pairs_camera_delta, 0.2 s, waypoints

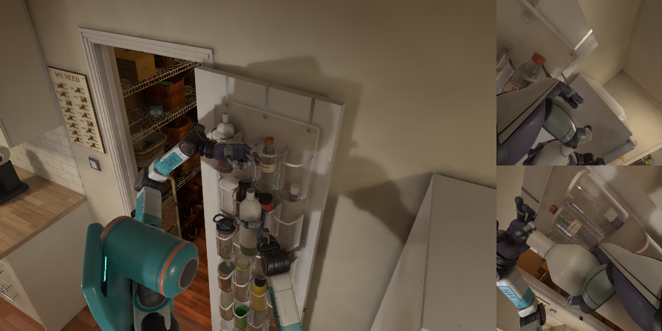R -15 156 1121, -81 -35 47, 59 -44 68, 42, tips 15 15 121, 20 80 123, 3 65 123, -13 71 119, -28 97 101. L 1 -8 1044, 52 56 -64, -85 27 -45, 46, tips 15 -18 122, 23 -80 123, 6 -78 122, -9 -31 77, -19 -32 70. Camera 2395, 2 -83 -55

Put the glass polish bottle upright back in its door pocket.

R: position x=-6 y=-22 z=-9 rotation rx=+0.1 ry=-0.5 rz=-0.3 grip=-15 thumb thumb_x=+1 thumb_y=+32 thumb_z=-8 index index_x=+0 index_y=-14 index_z=+0 middle middle_x=+2 middle_y=-19 middle_z=-8 ring ring_x=+0 ring_y=-4 ring_z=-1 little little_x=+0 little_y=+0 little_z=+0 | L: position x=-22 y=+24 z=+24 rotation rx=-4.0 ry=+2.8 rz=-0.8 grip=+4 thumb thumb_x=+0 thumb_y=+3 thumb_z=+1 index index_x=+0 index_y=+0 index_z=+0 middle middle_x=+0 middle_y=-2 middle_z=+1 ring ring_x=+0 ring_y=+0 ring_z=+0 little little_x=+0 little_y=+0 little_z=+1
